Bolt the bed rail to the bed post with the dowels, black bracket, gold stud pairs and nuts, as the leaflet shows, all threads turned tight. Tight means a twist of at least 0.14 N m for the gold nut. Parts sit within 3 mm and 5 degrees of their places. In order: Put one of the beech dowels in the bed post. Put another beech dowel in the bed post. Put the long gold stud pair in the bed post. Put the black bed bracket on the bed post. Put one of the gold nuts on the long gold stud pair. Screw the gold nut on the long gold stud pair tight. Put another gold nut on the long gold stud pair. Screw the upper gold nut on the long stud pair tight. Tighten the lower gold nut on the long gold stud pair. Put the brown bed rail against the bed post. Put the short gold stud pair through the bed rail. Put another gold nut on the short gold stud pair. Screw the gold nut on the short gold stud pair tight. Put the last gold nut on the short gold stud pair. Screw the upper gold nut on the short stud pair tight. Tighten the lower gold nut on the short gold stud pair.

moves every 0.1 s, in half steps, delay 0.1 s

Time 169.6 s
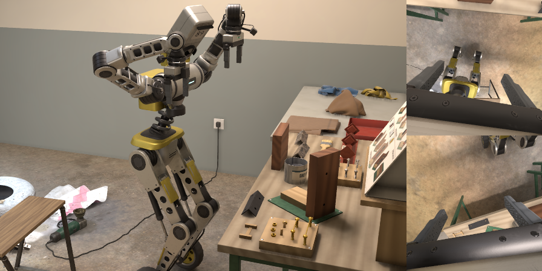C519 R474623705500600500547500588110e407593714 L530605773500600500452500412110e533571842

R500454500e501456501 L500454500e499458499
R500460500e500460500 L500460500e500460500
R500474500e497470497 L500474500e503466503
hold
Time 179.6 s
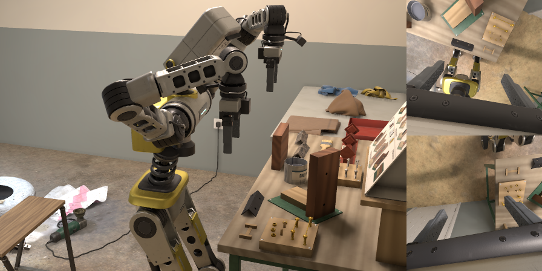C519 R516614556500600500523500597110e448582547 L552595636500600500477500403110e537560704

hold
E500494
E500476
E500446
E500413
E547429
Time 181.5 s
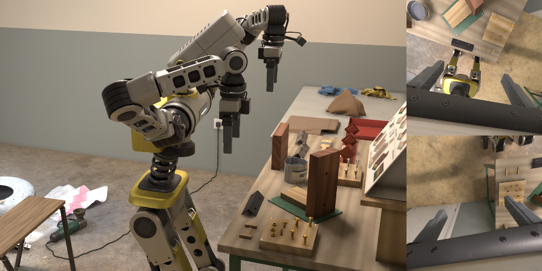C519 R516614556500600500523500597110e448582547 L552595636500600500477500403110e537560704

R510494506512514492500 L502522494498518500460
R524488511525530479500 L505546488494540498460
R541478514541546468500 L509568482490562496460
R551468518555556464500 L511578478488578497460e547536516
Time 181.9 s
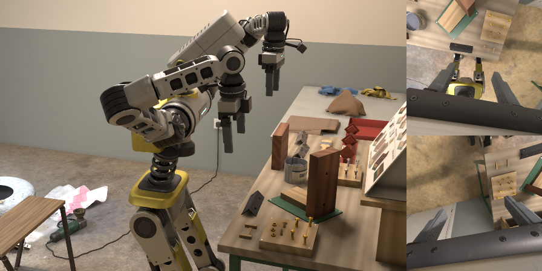C519 R520612557511599512536485592110e447584546 L553602634501600497458498409070e540562705

R555454518565560465500 L509580476488586495460e547540512
R557444514571560469500 L509574478488588491488e547544512
R554434508575556475500e491546484 L509568480486588489500e545548512
R552426502579552479500e494542488 L509564482485588487500e541548512
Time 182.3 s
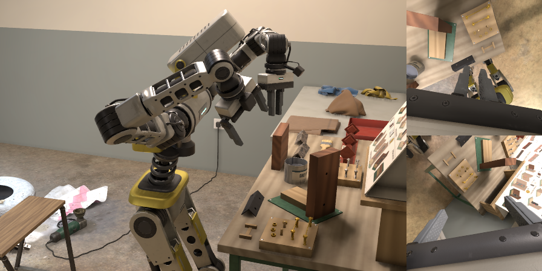C519 R531601561545578544560437550110e445594541 L555619629501599487412495453018e550571708

R548418494583548483500e496538488 L507562484487588485500e536548510
R543414486588542486500e498534490 L507560482487586483500e534550509
R539412476590536490500e498528492 L507558482487586479500e532550509
R535414467592532494500e498522496 L507556484487586477500e528548509
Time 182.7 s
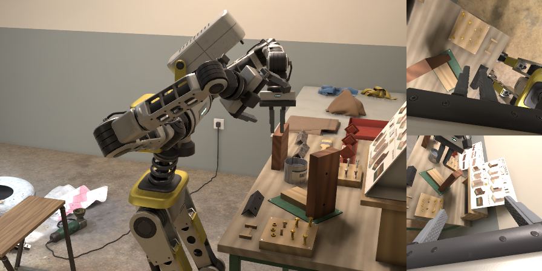C519 R541584559570537561558421481110e444602539 L556632625501597477401505516018e559581710

R530416457592528496500e498516496 L507554484487586475500e526550509
R526420445594524498500e498514498 L507556484487584475500e524552507
R523428437596518500500e500512498 L507554484487582471500e520548507
R521438429596516500500 L507554484487582469500e518548507
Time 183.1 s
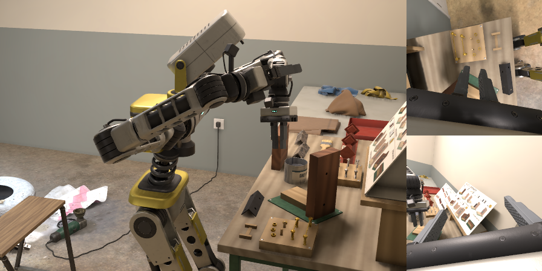C519 R548566549582494556548455425110e444606538 L558644622501594467432525569018e564592712

R519448423596512502500 L505554484489582466500e516546507
R519458417596508502500 L505554484489582464500e514548505
R520472413596504502500 L507554484486580463500e510542508
R520484411596500502500 L507554484486580461500
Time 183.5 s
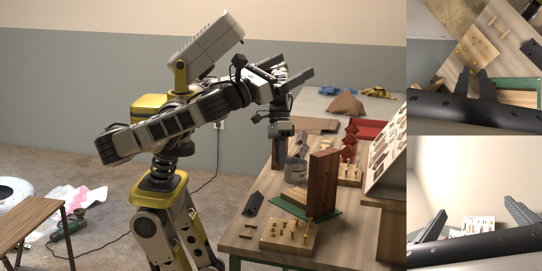C519 R552556532587463533542519411110e444608538 L559656618502590457492543590018e568602713

R520500413596498504500 L507554484488578456500
R522514415596496504500 L505556482488576456500
R525528421596494504500 L505558482488576454500
R529540427596494504500 L507558482486576453500e504536502
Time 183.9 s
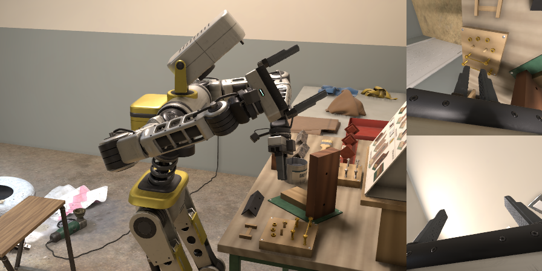C519 R557557513588452503542574448110e446611536 L561668614502586448555542572018e570612714

R531554435596494504500 L507562480486574451500
R534566445596492504500 L507566480488572448500
R538578456596492506500 L505572478490566450500
R539588466596492506500 L505570476490556456500
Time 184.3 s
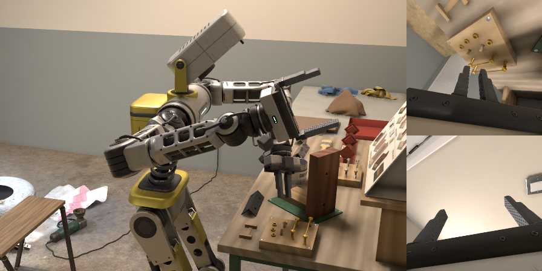C519 R564569500590464477539591513110e450614535 L562681610502580440595518527018e570620713

R539596482596492508500 L503558480493538470500
R540602496596494508500 L501540486495518484500
R540612510597496512500 L500518494498506494500
R537616524597498514500 L500506500
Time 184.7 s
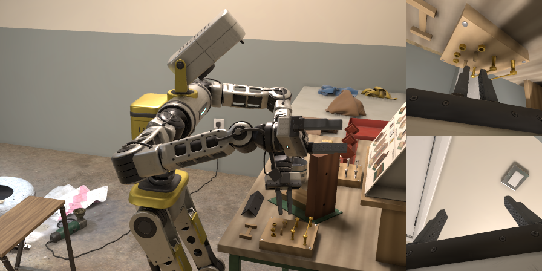C519 R573590497594492466532561573110e454618533 L563692606502577436600500503018e570627710

R532622541595502516500
R528620553591504520500
R520598549575504519500
R512572540555502514500
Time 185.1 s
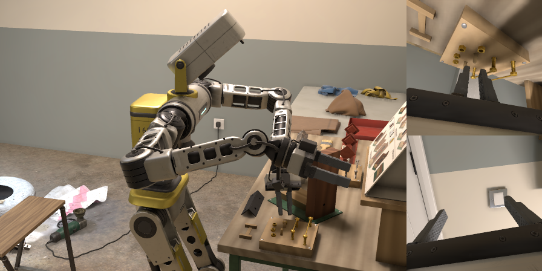C519 R579616507592528471529505596110e459620532 L563693606502577436600500503018e570627709

R505538524528502507500
R500512508
hold
hold
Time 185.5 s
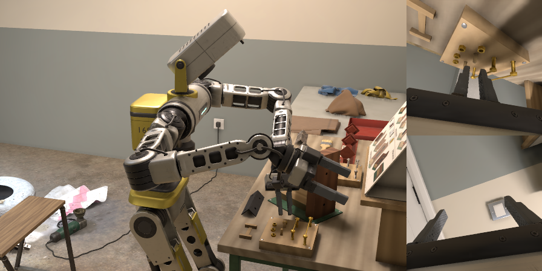C519 R580623511590537476530489595110e461621532 L563693606502577436600500503018e570627710

hold
hold
R500498498
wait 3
L498508496
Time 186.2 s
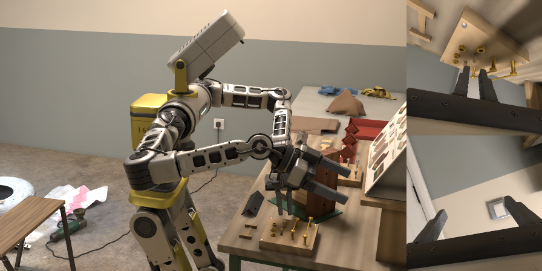C519 R580623510590536476530489595110e461621532 L563693606502577436600500503018e570627710

L498518492
L498526490
L500528490
L500524492
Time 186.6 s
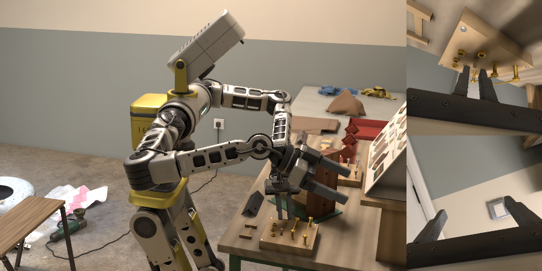C519 R580623510590536476530489595110e461621532 L562697605502577436600500503018e570629708

L500516494
hold
L500502500
hold
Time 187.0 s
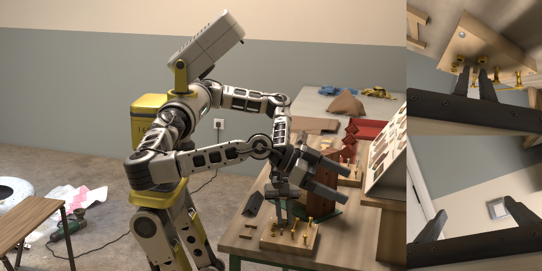C519 R580623510590536476530489595110e461621532 L562700604502577436600500503018e569632706

L502500500500500500481
L500500500
hold
hold
hold
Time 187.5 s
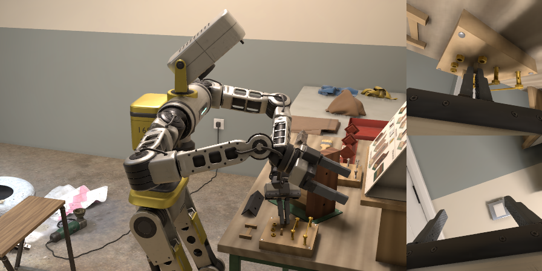C519 R580623510590536476530489595110e461621532 L562699604502577436600500503006e569632706

hold
L500484502500498502500
L496468506500492504500
L487450521499476516500
L474440539497456530500
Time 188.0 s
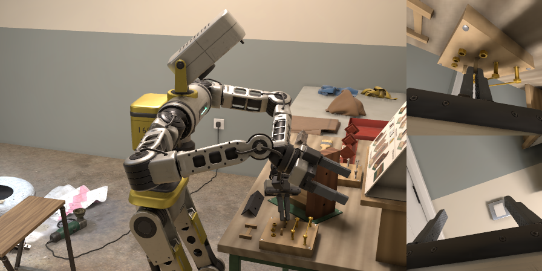C519 R580623510590537476530489595110e461621532 L562695604503576436600503508006e569630707

L476444555496438540500
L481460561494428548500
L491474564490424552500
L499484564488424553500
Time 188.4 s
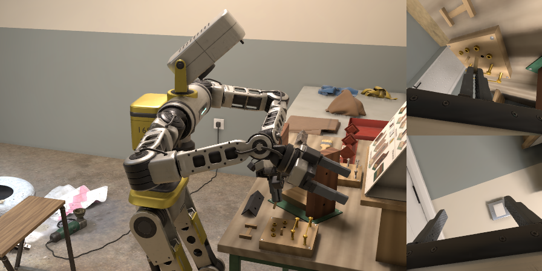C519 R580623510590536476530489595110e461621532 L557684616509575435580533550006e569632720

L505494564486426551500
L511500562486426551500
L517506561484426551500
L518510559482426551500
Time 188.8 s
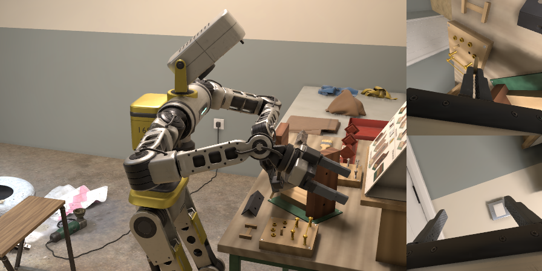C519 R580623510590536476530489595110e461621532 L558683630517573434525561575006e564642735

L522512559480426551500
L528514557478426551500
L532518555476428551500
L534520555474428551500
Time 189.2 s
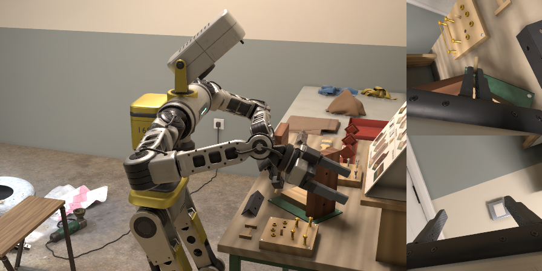C519 R580623510590536476530489595110e461621532 L564686643526571435461569560006e555650749

L538522552472428551500
L542524548470430551500
L548526544468430549500
L556528542468430549500
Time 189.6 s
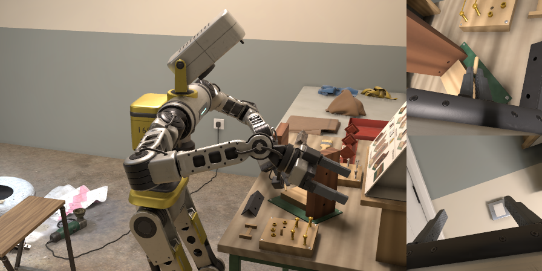C519 R580623510590536476530489595110e461621532 L572690654534569435416553513006e544654760

L565532533466432549500
L575534523464434548500
L582534503468442541500
L584530487473452533500
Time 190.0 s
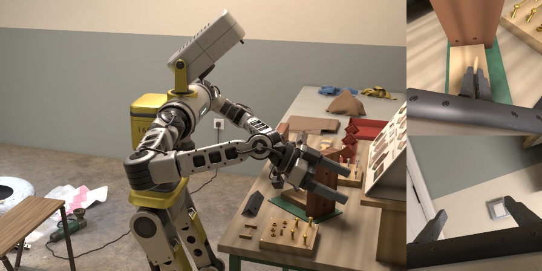C519 R580623510590536476530489595110e461621532 L587697660541566437411516459006e538659763

L561518477483472521500
L533506477492488508500
L513498483
hold
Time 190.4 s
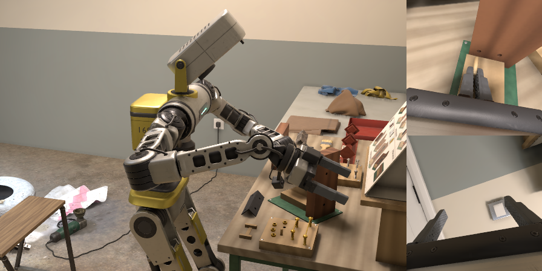C519 R580623510590536476530489595110e461621532 L598701656544564437419500442006e540665755

hold
L500500500
hold
L502500496
L502500494500502500500
L504500492
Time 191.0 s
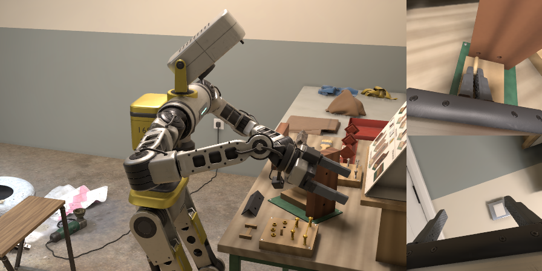C519 R580623510590536476530489595110e461621532 L599701655544564438418500442006e541666754

L506500490
L506498490
L506498492
L508500490
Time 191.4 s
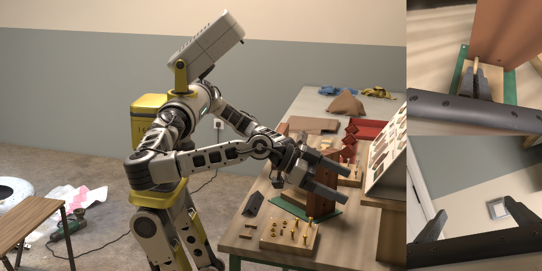C519 R580623510590536476530489595110e461621532 L599701654544564437418500443006e542666752

L509500488
L500500500500500500500
hold
hold
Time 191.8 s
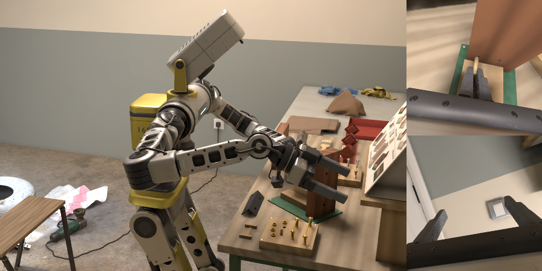C519 R580622511590536476530489595110e461621532 L599700654543565438418500443006e542666752

hold
hold
hold
L500500500498500498500
L500500502
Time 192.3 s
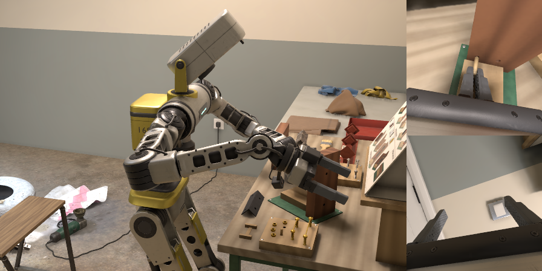C519 R580623510590536476530489595110e461621532 L599701654544565438418500443006e542666752

L500500504
L500498506
hold
hold
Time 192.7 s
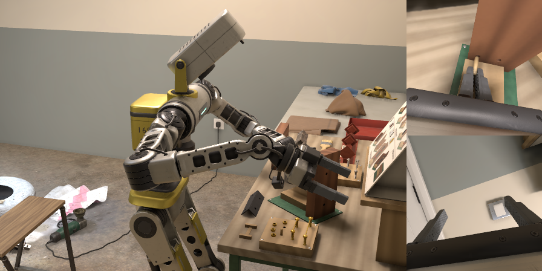C519 R580623510590536476530489595110e461621532 L599700654544564437418500443006e541666753

hold
L500500498498500500500
L502500496
L504502494
L506500492
L506500490
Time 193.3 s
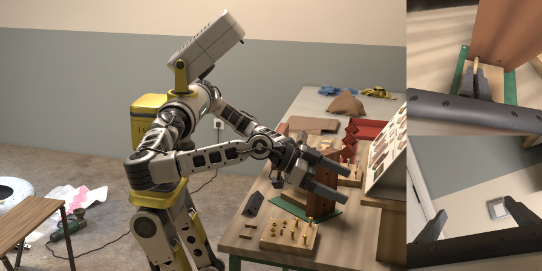C519 R580623510590536476530489595110e461621532 L600700654544563436418500443006e541666752

L500500500
hold
hold
hold
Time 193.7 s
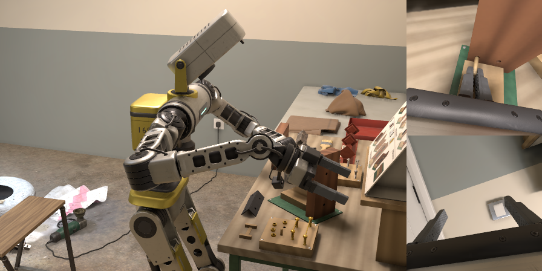C519 R580623510590537476530489595110e461621532 L600700654544564437418500443006e541666752

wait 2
L498500502
L496500504
L494500504502500500500
hold
